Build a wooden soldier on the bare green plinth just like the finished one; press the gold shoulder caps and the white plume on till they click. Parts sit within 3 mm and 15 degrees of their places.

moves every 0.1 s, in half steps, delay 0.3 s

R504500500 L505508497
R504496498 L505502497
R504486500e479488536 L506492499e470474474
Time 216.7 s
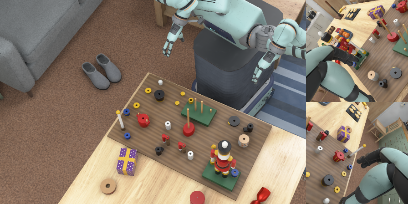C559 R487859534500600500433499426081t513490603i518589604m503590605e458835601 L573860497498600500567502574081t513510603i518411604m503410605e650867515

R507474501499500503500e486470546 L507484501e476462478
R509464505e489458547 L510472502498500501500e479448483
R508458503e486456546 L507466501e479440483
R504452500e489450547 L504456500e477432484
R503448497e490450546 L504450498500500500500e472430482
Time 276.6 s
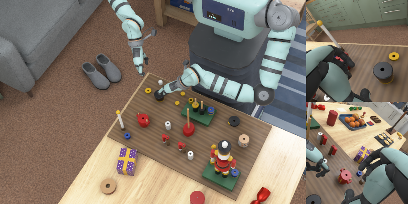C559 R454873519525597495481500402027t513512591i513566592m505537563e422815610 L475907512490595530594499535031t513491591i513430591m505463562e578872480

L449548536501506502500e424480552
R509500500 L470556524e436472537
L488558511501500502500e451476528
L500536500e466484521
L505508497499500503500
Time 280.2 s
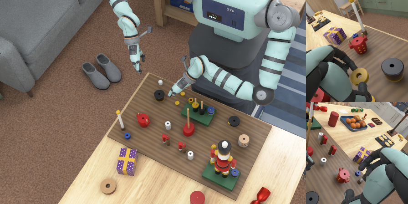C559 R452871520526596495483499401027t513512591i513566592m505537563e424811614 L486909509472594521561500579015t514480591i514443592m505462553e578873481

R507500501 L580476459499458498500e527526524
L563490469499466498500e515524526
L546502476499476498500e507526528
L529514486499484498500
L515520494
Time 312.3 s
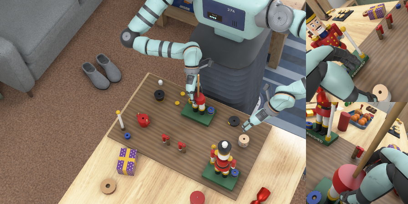C559 R510898495533592480450499413029t513511604i513568605m505538553e442861555 L561892458483597520577500564060t513497605i520425606m505424605e653815483

R506512503
R504512502
R504512502
R505510502
R505506502
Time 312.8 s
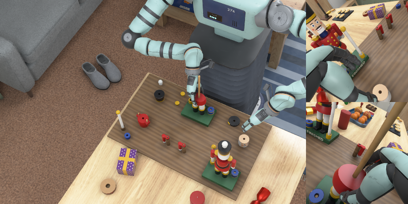C559 R511900495533592481449500414029t513511604i513568605m505538553e443863556 L561892458483597520577500564060t513497605i520425606m505424605e653815483

R505504502
hold
hold
hold
Re487492510 Le493536488
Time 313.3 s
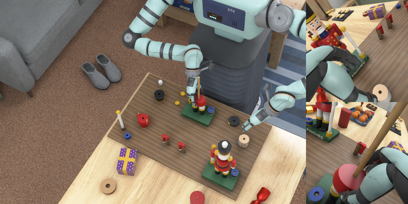C559 R511903496533592481449500414029t513511604i513568605m505538553e443864557 L561892458483597520577500564060t513497605i520425606m505424605e653815483

Re484486504 Le499554494
Le500560496
Le498566497
Le500574500
Le497582502
Le494590506
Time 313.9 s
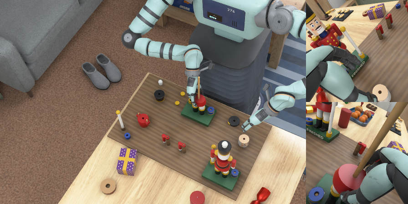C559 R511903495533592481449500414029t513511604i513568605m505538553e443864556 L561892458483597520577500564060t513497605i520425606m505424605e655821485

Le490602510
Le483612514
Le472618516
Le464598509
hold
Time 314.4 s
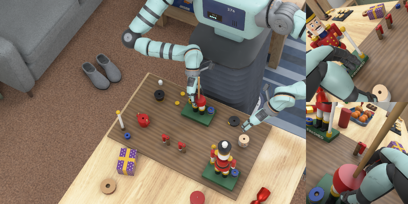C559 R511903495533592481449500414029t513511604i513568605m505538553e443863556 L561892458483597520577500564060t513497605i520425606m505424605e658839490

hold
hold
Li500499500
Lt500502500i498496500m499509498
Lt500507500i496491500m499523489
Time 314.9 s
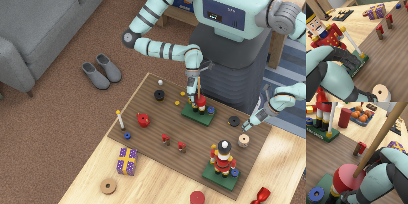C559 R511903496533592481449500414029t513511604i513568605m505538553e443864556 L561892458483597520577500564060t513497605i520425606m505424605e656856496

Lt500511499i495489499m499536470
Lt500511498i495491498m500528465
Li496495498m501515470
Lt500504499
hold
Lm500501497
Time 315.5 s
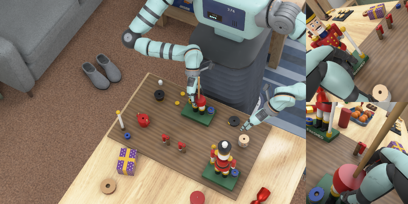C559 R511903496533592481449500414029t513511604i513568605m505538553e443864556 L561892458483597520577500564058t513507604i515413605m504459579e657855496

Rt501509499i501490499 L505504502501496502500t500492501i500508501m500500499
Rt500502500i500498500 L501512502499486503500t500491502i500509502m500500499
Rt500499500i500501500 L496524505500474504500t500495501i500505501
Rt500499500i500501500 L491536505501460506500t500497500i500502500e463566507
Rt500498500i500502500 L488542507501450506500t499499499e453584518
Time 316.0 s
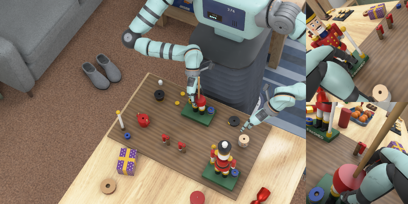C559 R511903496533592481449500414029t513511604i513568605m505538553e443864556 L561892458483597520576500565061t513511603i513411604m505464563e657856496

Rt500498500i500502500 L487544514501448506500e445590529
Rt500493500i500507500m500499502 L489544520500448509500t500500499e439592539
Rt500490500i500510500m500499506 L491548528500446509500e435592551
R502494503i500508500m500498506 L493548536499446507500
R498480505m500499506 L496546541501446506500
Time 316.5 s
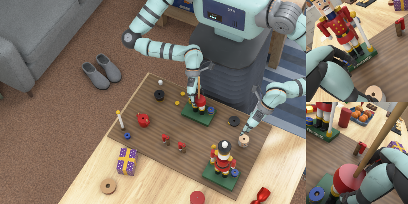C559 R511903495533592481449500414033t512509604i513571605m505538553e443864556 L557901459472595512546502589048t512502604i513419605m505463562e651871504

R493466508m500500504 L498546549501448506500
R485456506m500501503 L501546559501448506500
R470460501500494500500 L504546564501448506500e425542598
R435492491500484500500 L503542563501450506500e431528590
R403522484500476500500 L504536555500458504500e435520576
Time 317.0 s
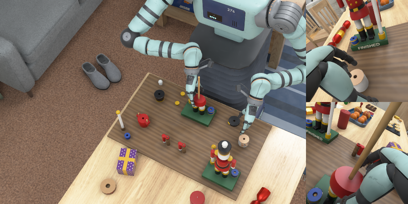C559 R509899496533592481449500414047t512499604i513580605m505536560e442862556 L554914469463593496496503600048t513502603i513419605m505463562e638892527

R392532481500472500500 L504526539499472503500e448514550
R391536479500472500500 L504516523499482503500e459510525
R390536477500472500500
R399534479502472499500 L505504502
R416528486501476497500
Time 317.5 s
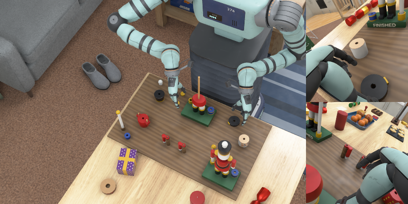C559 R488899494536592487464501407048t512499604i513580605m505537562e428848570 L553923484462591481456501590048t513502603i513419605m505463562e627897552

R430524489499478498500 L504502500
R431522488498480501500e501468474
R426518482498482504500e505514485
R434518485498482504500
R457514492497486499500
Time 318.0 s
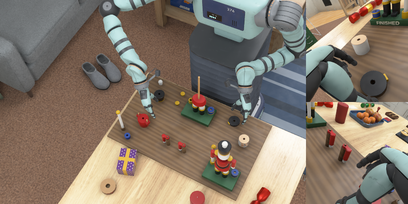C559 R461908489539592497488502401048t512499604i513580605m505537562e423834575 L554924485463590480453500588048t513502603i513419605m505463562e626897554

R474510499499490498500
hold
R505498502
hold
hold
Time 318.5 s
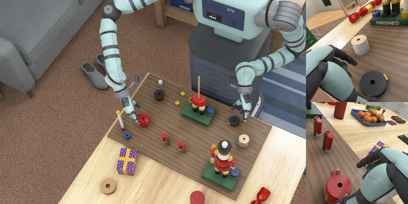C559 R443913485539592501501500400048t512499604i513580605m505537562e424840575 L553924485463590480453500588048t513502603i513419605m505463562e626897554

L495518496t500498499i500503497
L487536494t500495494i500505494
L487536494502502499500t500495494i500504494
L492530493t500495494i500503494
L494524494t500495494i500504494
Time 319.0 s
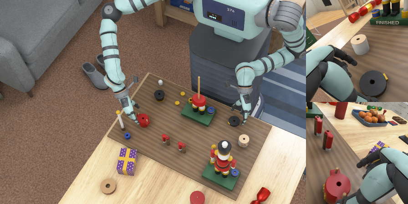C559 R443913485539592501503500400048t512499604i513580605m505537562e424841575 L553926484463590480453500588047t513502603i513421604m505463562e626897553

L496518498t500495494i500504494
L500510500t500495495i500504495
L502506499t500496497i500504497
L502506499t500496499i499501500
Lt500498500i500503500
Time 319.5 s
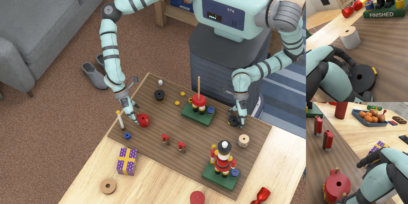C559 R443913485539592501503500400048t512499604i513580605m505537562e424841575 L549934483463591481454500589035t513493594i513429594m505463562e623898550

Lt500495501i501506500m500500497
Lt500493500i501509499
Lt500492500
R505498502 Lt500492499m500500497
hold
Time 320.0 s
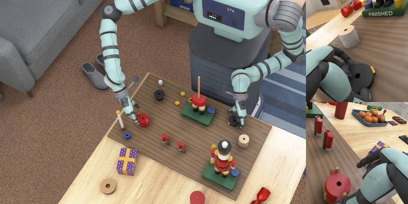C559 R443913485539592501503500400048t512499604i513580605m505537562e424841575 L549934483463591481454500589031t513490591i513431592m505463561e623898550

Lm500500497
Lm500500497
L504494500e479508487
L501480497500504500500e477508483
L483452487500520500500i501508498m500500498e478508464
L467428478500538500500e478510437
L459418473500550500500e474510418
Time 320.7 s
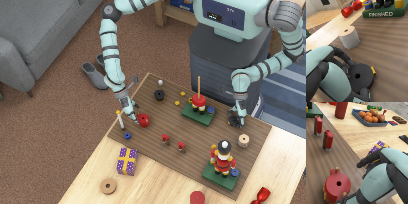C559 R443913485539592501503500400048t512499604i513580605m505537562e424841575 L549933483463591481454500589030t513490591i513431592m505463555e623898550

L457416469500552500500e466508407
L456414467501552502500m500499499e456504398
L454414468499552503500e449496393
L454416471499552503500e441488388
L454416471501552502500e437478384
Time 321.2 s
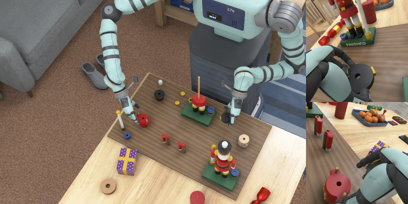C559 R443913485539592501503500400048t512499604i513580605m505537562e424841575 L538912476459591497493500600030t513490591i513432592m505463553e623899534

L457418474501554502500
L459420480501554502500
L464426488503552501500
L469430497503552501500
L473436509501552502500
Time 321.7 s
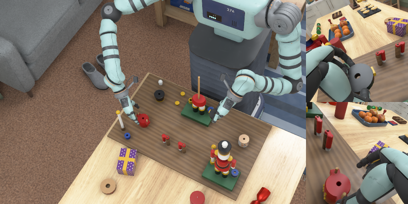C559 R443913485539592501503500400048t512499604i513580605m505537562e424841575 L525889469462591517543500590030t513490591i513432592m505462553e613894506

L479440519501552502500e448452440
L484446528501552502500e446456450
L486452536501552502500e449458458
L490456543503552501500e447458463
L493460548503552501500e445460467
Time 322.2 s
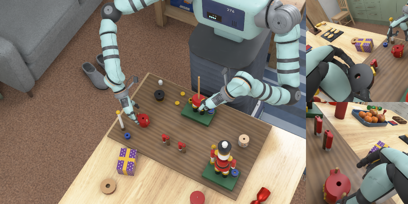C559 R443913485539592501503500400048t512499604i513580605m505537562e424841575 L516870471476591534581500558030t513490591i513432592m505462553e605880485

L494462550503552501500e442460471
L493460548503552501500e437458474
L493460548501552502500e434456478
L493464548500550500500e432458481
L495470544502544499500e434464489
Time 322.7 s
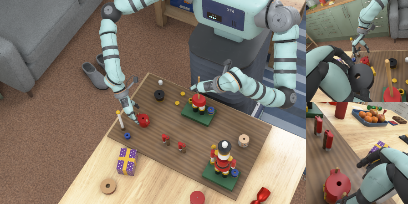C559 R443913485539592501503500400048t512499604i513580605m505537562e424841575 L513859483496591542599500511030t513490591i513432592m505462553e597869475

L497482536503536501500
L499496526501526502500
L502510515500516500500
L502522508500508500500
L505528504
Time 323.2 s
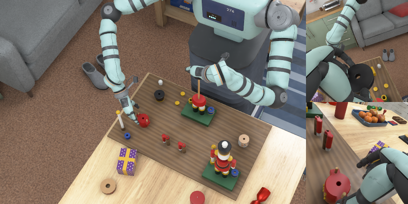C559 R443913485539592501503500400048t512499604i513580605m505537562e424840575 L511851494513591540595500470030t513490591i513432592m505462553e587860470

L505524502
L504516500
L503508501
hold
hold
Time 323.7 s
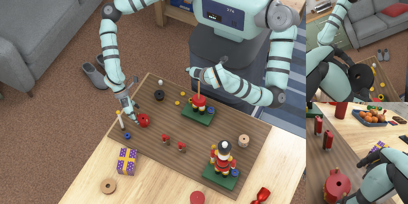C559 R443913485539592501503500400048t512499604i513580605m505537562e424841575 L511857496516591539593499464030t513490591i513432592m505462553e586863472

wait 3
L504498500
hold
L504498500
hold
hold
R515516503t500503500i500497500 L505500502501500502500
R523532503t500505500i500495500 L505502502502500503500
R523534503t500505500i500495500 L504506500
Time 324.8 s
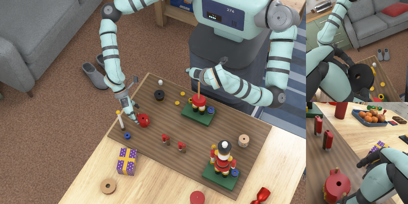C559 R443913485539592501503500400048t512499604i513580605m505537562e424841575 L511857496516591539593499464030t513490591i513432592m505462553e586863472

R520530503499500503500t500505500i500495500 L504512500
R517524502t500505500i500495500 L505526502e474520519
R515516503i500495500 L504542502
R511506503501500502500t500504500i500495500 L504560502
R508500502t500504500i500495500 L505574502
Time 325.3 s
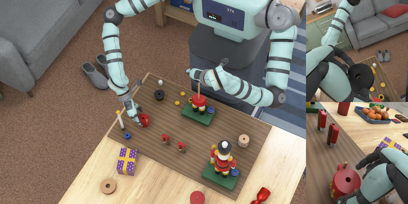C559 R446921485539592501503500400040t512504604i513575605m505537562e426845574 L511859495515590540593501464030t513490591i513432592m505462553e587865473

Ri500495500 L504582500e483548547
Rt501504500i499500500 L504584500e480546550
Rt501503500i500497500 L504582502e480540550
Rt501508499i501491499m500500498 L504580502e478534547
Rt501513499i502485498m500500497 L505572502e477526541
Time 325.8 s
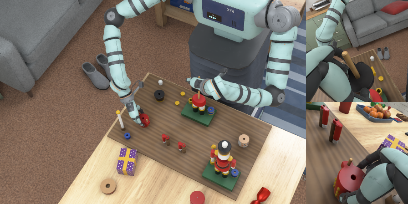C559 R447924485539592501503500400031t512509604i513569605m505537562e426847573 L511877496514590540593501464030t513490591i513432592m505462553e589878483

Rt500513499 L504558500e477518532
Rt500515498i501485498m500500497 L504538500
L503520501
Rm500500497
hold
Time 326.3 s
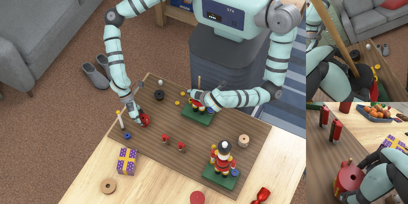C559 R447924485539592501503500400029t513510604i513567605m505537559e427847573 L511898496515590541593501464030t513490591i513432592m505462553e590888496

hold
R505470502m500500498 Lt499496500i500504499
R508442502 Lt500500499i500501500
R513412502e488454502 L505500502t500501500i500499501
R517388502m500501498e486438503 Lt500502500i500499503
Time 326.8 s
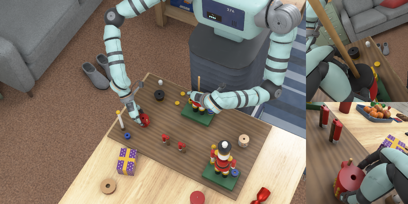C559 R447924485539592501503500400029t512511604i513567605m505537556e427847573 L511900496515590540593501464030t513490591i513432592m505462553e590889497

R530384504501496502500e490442506 Lt500503501i500498504
R548390507e494450506 Lt499503502i500498504
R566398511502494499500e498452501 Lt500507507i501493509m500501504
R580406512502492499500 L503496498t500506507i501492508m500500505
R592412512500490500500 L501484493i500495504m500500505
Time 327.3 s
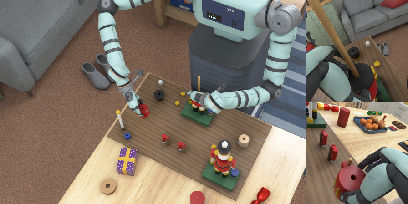C559 R450900486538592501504500400029t512511604i513567605m505538553e422829575 L511900496514590540593501464034t513492591i513429595m505462553e590890497

R597416514500490500500 L499468487t500501502i500501498m500500505
R598418515503490501500 L504454482500498500500t500501501m500500504
R600416514502490499500 L510450473498492501500m500501504
R600416514500490500500 L531468446496474500500e503484480
R597416514500490500500 L554490421493458499500e525500495
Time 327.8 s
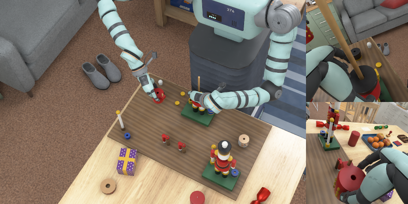C559 R470874489538592504511500401030t512511604i513567605m505538553e423812575 L511897494515590540593501464044t513499599i513421603m505463558e589887494

R598418515502488499500 L568500418493452499500e537504500
R593424514502490499500 L576502423492450498500e541506504
R580438512500492500500e520468479 L581504431492450498500e543506510
R566456511500494500500 L584504441492450498500e543508519
R549480509499496498500 L590502451492450498500e544510525
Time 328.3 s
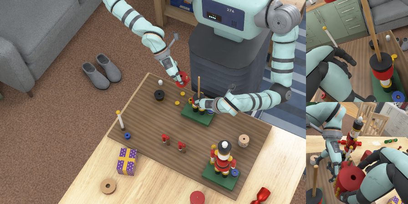C559 R492853492538592507519500402030t512511604i513567605m505538553e429798567 L518890480506592539599499487044t513499599i513422601m505464562e600885490

R532500507499496498500 L597504461492450498500e547512531
R518516504 L603504471491450496500e550512539
R510526501 L603504478492454498500e544510542
R505524502 L583504488495464498500e528506533
R505518502 L556504493496476498500e510504517
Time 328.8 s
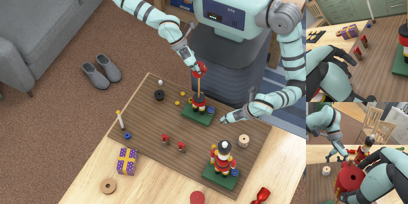C559 R510841495537592510526500403030t512511604i513567605m505538553e435790561 L543891462489595530592499539044t513499599i513422601m505464562e619889499

L530502497497488499500
hold
hold
hold
hold
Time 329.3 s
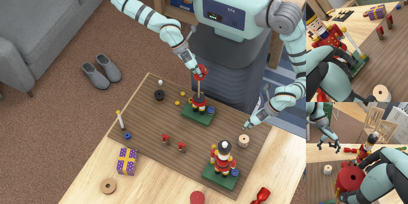C559 R511846495537592510526500403030t512511604i513567605m505538553e435792559 L561891458483596520576500565044t513499599i513422601m505464562e629890510

hold
R508502502 L504502502
hold
hold
L503502501
L503502501500500500500
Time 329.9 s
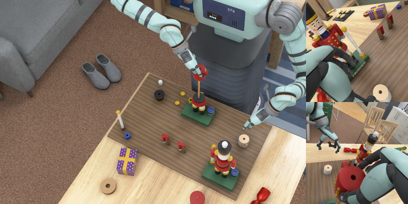C559 R511847495537592510526500403030t512511604i513567605m505538553e435792559 L561891458483596520576500565044t513499599i513422601m505464562e630890510

hold
R506502503
R505504504
R505506504503500501500
R505510504
R506518503
R505528502
R505546502
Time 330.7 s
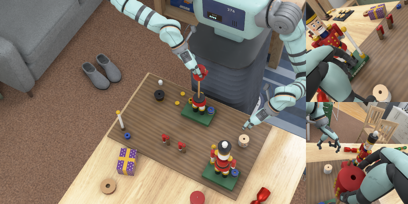C559 R510847495537592511526501403030t512511604i513567605m505538553e435792559 L561891458483596520576500565044t513499599i513422601m505464562e629891510

R506566503
R507578505
R506582503
R506584503
R506584503
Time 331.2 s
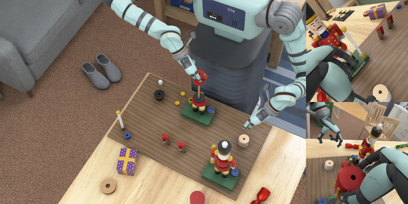C559 R510858495537592511526501403030t512511604i513567605m505538553e434799556 L561891458483596520576500565044t513499599i513422601m505464562e629891510

R506576503
R505564504
R505548504
R506528503
R506512503
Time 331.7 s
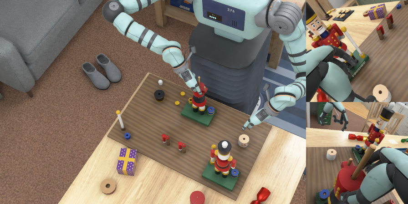C559 R510878495538592511526501403030t512511604i513567605m505538553e432817552 L561891458483597520576500565044t513499599i513422601m505464562e629891510

hold
hold
hold
Lt500501501i499498501
Lt500504503i499494503
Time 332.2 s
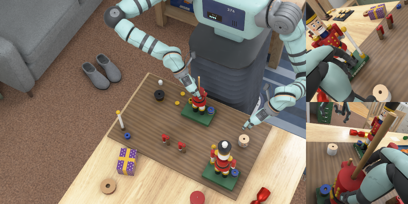C559 R510887495538592511526501403030t512511604i513567605m505538553e432824552 L561891458483597520576500565044t513499599i513422601m505464562e629891510

Lt501508504i500491503
Lt501509503i500493502
Lt502507501
Lt499503500i500498500
hold
hold
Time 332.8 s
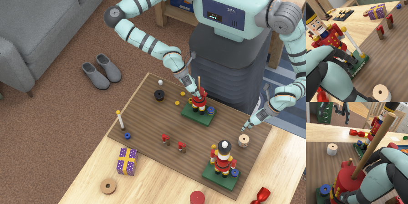C559 R510887495538592511526501403030t512511604i513567605m505538553e432824552 L561891458483596520576500565056t514507603i513413604m505464562e629891510

R506502503t502511499i501489499 Lt499498501i500508502
Rt500504500i500496500 Lt500492501i500514502
Rt500499500i500501500 Lt500489501i500515501
Rt500499500i500501500 Lt500487500i500511500
Rt500498500i500502500 Lt500489500i500510500
Rt500498500i500502500 Lt500488500i500510500
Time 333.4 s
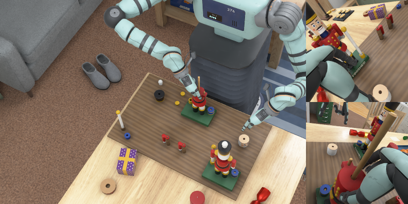C559 R510887495538592511526501403030t512510604i513568605m505538553e432824552 L561891458483596520576500565054t513508604i513418605m505464562e629891510

Rt500494500i500505500m500500501 Lt500489500i500505500
Rt500493500i500507500m500499505 Lt500496500i500504500
Rm500498506 Lt500497500
Rm500499506 Lt500497500
Rm500500505 Lt500498500i500504500
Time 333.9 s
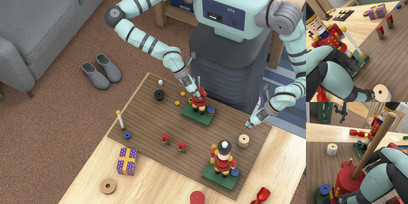C559 R510887495538592511526501403037t512505605i512573605m505538553e432824552 L561891458483596520576500565026t513488605i513435606m505464562e629891510

Lt500493499i501508499m500500498
Lt500499500i500500499m500499500
Rm500500501 Li500497500m500500501
L501500502
L476494502499498498500
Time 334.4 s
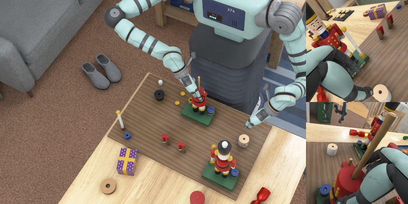C559 R510887495538592511526501403043t512501604i512577605m505536562e432824552 L561891458483596520576500565018t513483604i513441605m505464561e629891510

L445488501495494496500
L413480501493490492500e416498437
R504498502 L387472504490488490500e387492426
R498484501 L376468504490488490500e373482427
R492468502 L376468504490488490500e363474437
